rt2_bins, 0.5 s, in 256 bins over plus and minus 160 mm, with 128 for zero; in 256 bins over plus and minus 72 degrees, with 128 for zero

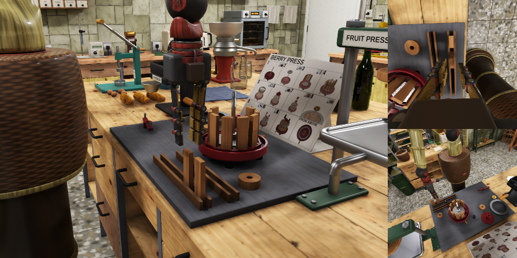R 300 -428 981, 0 1 -100, -99 12 0, 28. Base. Camera -99 -1048 1234, 53 79 -31, 83 -56 0

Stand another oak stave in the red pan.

0 128 128 127 128 128 128 201 128 128 128
